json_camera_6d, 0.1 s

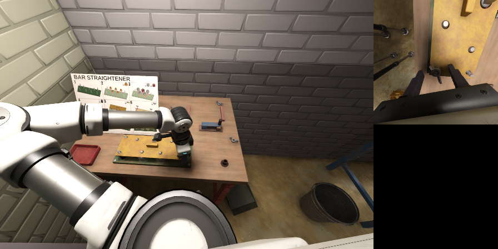R -21 130 610, 0 65 76, -26 -73 63, 61. Base. Camera 628, 0 -65 -76
{"arm": {"position": [-0.021, 0.130, 0.610], "rotation": [-0.967, 0.197, -0.163, -0.256, -0.734, 0.629], "gripper": 0.061}, "base": [0.000, 0.000, 0.000]}

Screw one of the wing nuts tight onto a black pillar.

{"arm": {"position": [-0.021, 0.130, 0.610], "rotation": [-0.967, 0.197, -0.163, -0.256, -0.734, 0.629], "gripper": 0.021}, "base": [0.000, 0.000, 0.000]}
